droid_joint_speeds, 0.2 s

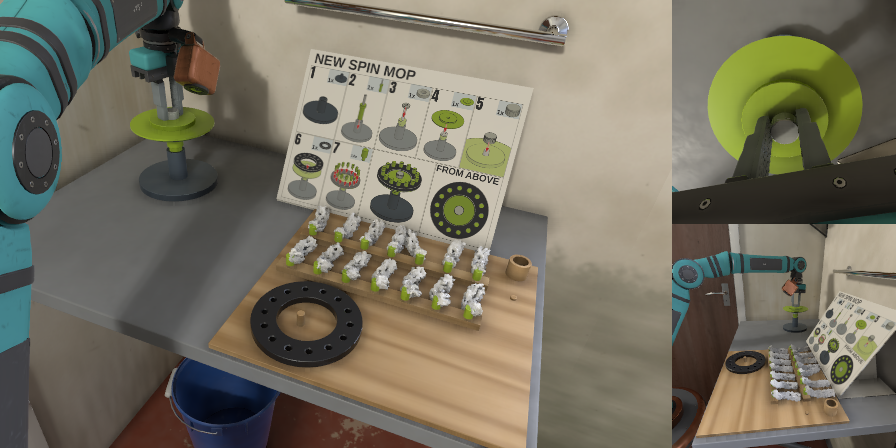R joints -17 24 67 0 89 125, 861 238 155, 0 0 -100, 95 -32 0, 25. Camera 53 -305 545, 80 20 -56, 28 -96 7

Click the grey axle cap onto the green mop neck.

[0.00, 0.01, -0.09, 0.00, 0.08, 0.00, 1.00]
